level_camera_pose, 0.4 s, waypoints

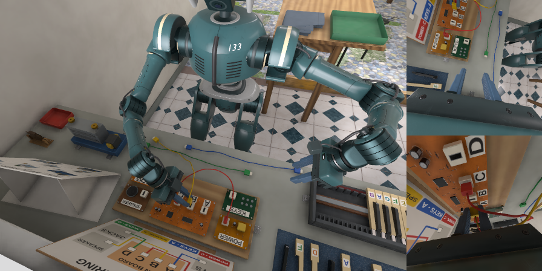R -93 695 265, 53 82 -19, 33 1 94, 19. L 235 556 285, -46 87 19, 34 -2 94, 38. Base. Camera 770, -4 79 61, 100 5 0
R477674316553582481533501594019 L559639321454587519534498594038 B500500500

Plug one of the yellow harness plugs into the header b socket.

R477676316555582482533499594009
